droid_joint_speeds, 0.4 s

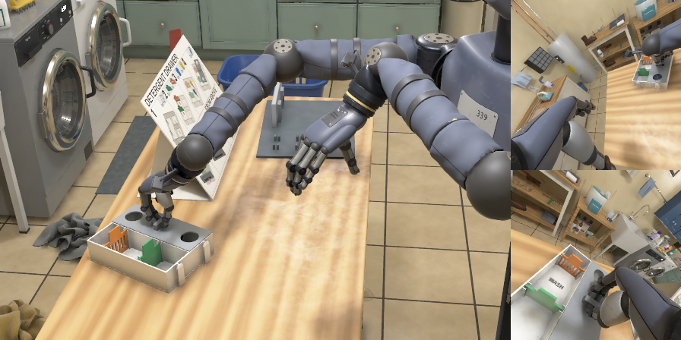R joints 92 27 -113 64 62 -75 99, 700 -281 954, -1 -3 -100, 61 -79 2, 7, tips 15 33 124, 24 55 125, 6 55 126, -10 43 56, -22 42 51. L joints 109 32 -79 118 77 -98 84, 465 65 1202, 0 0 -100, -100 0 0, 96, tips 15 12 123, 21 -106 124, 4 -106 125, -13 -107 122, -28 -104 102. Torso joints 735. Base. Camera 946 1132 1909, -27 -82 -51, -94 34 -4

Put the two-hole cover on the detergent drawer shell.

[0.03, 0.01, 0.01, 0.03, 0.00, -0.03, 0.00, 0.87, -0.002, -0.039, 0.009, 0.002, 0.020, 0.005, 0.000, 0.022, 0.007, 0.000, 0.000, 0.000, 0.000, 0.000, 0.000, 0.00, 0.01, 0.00, 0.01, 0.00, 0.00, 0.01, 0.00, 0.000, 0.000, 0.000, 0.000, 0.000, 0.000, 0.000, 0.000, 0.000, 0.000, 0.000, 0.000, 0.000, 0.000, 0.000, 0.000, 0.000, 0.000, 0.000]
